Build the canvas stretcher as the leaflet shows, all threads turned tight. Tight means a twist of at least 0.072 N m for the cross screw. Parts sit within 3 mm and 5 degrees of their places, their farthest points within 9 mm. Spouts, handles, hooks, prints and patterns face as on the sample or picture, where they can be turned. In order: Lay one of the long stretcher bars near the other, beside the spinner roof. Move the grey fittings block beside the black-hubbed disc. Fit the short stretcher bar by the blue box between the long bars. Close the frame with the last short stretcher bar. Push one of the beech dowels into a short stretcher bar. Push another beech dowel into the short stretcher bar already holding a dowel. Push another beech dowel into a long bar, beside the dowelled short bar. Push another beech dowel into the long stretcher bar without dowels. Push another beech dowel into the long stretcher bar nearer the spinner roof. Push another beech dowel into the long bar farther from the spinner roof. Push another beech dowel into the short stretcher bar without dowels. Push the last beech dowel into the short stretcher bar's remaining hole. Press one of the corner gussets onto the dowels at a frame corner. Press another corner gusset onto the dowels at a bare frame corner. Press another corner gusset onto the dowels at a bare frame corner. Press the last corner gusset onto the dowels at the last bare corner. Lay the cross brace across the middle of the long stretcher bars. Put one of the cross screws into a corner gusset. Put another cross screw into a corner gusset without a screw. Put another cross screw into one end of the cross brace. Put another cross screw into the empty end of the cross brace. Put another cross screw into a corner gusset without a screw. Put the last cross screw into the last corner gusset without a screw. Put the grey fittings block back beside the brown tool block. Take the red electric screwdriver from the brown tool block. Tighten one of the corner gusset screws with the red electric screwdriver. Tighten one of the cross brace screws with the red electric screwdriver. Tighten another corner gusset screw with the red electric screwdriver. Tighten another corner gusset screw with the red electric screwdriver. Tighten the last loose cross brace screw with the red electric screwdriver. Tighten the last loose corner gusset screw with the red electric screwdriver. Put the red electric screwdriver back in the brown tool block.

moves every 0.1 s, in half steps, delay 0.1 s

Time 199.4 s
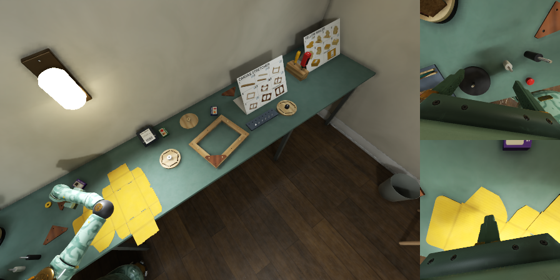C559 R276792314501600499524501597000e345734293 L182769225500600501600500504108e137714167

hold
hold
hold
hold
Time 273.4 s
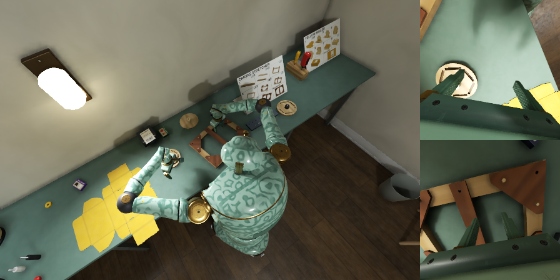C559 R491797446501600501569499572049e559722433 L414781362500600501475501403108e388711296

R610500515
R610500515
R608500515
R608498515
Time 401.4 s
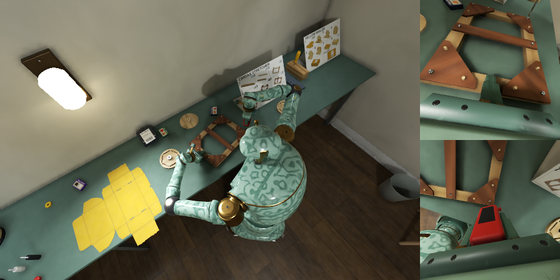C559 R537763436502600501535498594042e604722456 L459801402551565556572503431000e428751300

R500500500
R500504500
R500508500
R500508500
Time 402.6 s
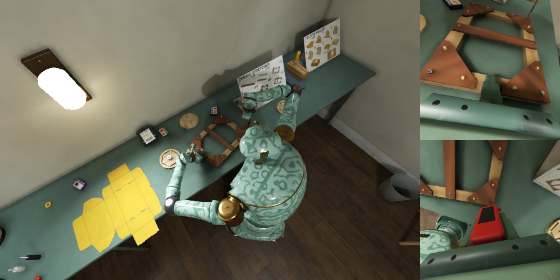C559 R537764436503600500535499594042e604722456 L460801401551565557572503431000e428751300

hold
R500508502
R500508502502502502500
hold
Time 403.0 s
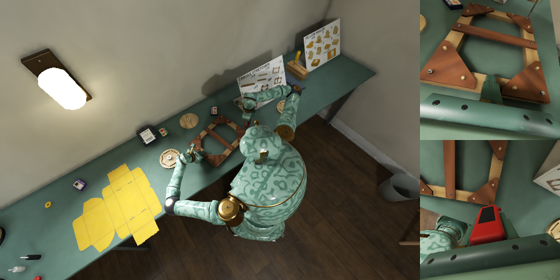C559 R537765436503600500535499594042e604722456 L460801401551565557572503431000e428751300

hold
hold
hold
hold
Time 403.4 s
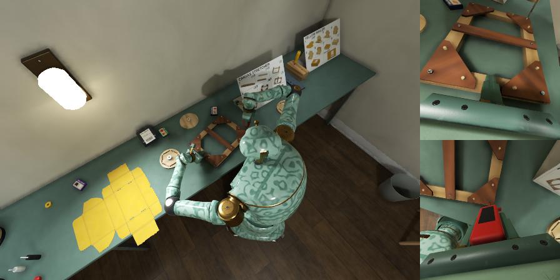C559 R537765436503600501535499593042e604722456 L460801401551565557572503431000e428751300

hold
R500508502
hold
hold
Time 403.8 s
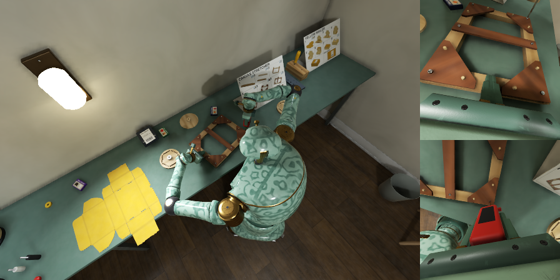C559 R537765436503600501535499593042e604722456 L460801401551565557572503431000e428751300

hold
hold
R498508502
hold
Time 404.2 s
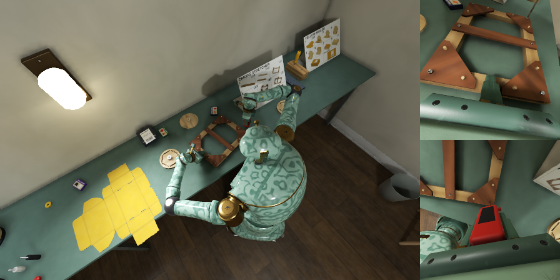C559 R537765436503600501535499593042e604722456 L460801401551565557572503431000e428751300

hold
R500508502
R500508502500502502500
hold
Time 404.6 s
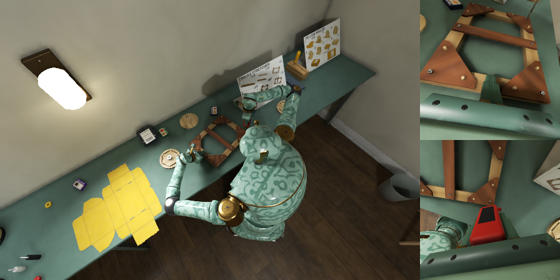C559 R537765436503600501536498593042e604722456 L460801401551565557572503431000e428751300

hold
hold
R500508502
hold
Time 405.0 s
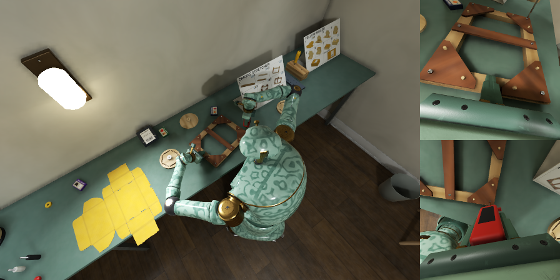C559 R537765436503600500536499593042e604722456 L460801401551565557572503431000e428751300

hold
hold
hold
hold
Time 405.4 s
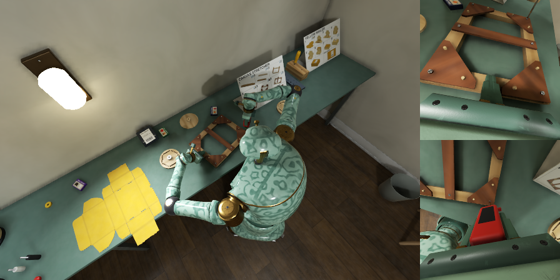C559 R537765436502600500536499593042e604722456 L460801402551565557572503431000e428751300

hold
hold
hold
hold
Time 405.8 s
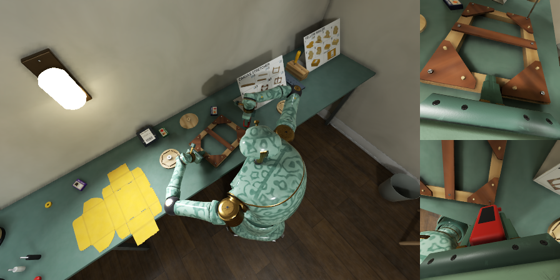C559 R537766436502600500536499593042e604722456 L460801402551565557572503431000e428751300

hold
R500498500500500500500 L500500500500500500500
hold
hold
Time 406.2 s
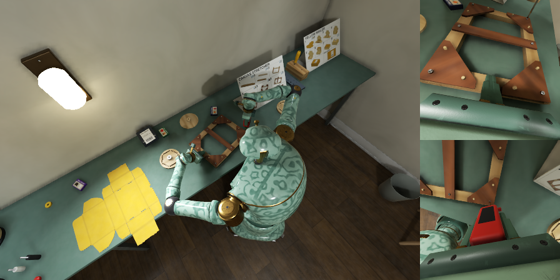C559 R537765436503600500534499594042e604722456 L460801402551565557572503431000e428751300

hold
hold
R500500500500498502500 L500504500
R500500500502494502500 L500506500
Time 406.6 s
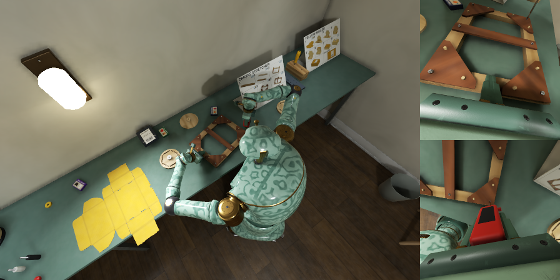C559 R537765436503600500535499594042e604722456 L460801402551565557572503431000e428751300

R500498500
R498494500
R498490500
R500488500
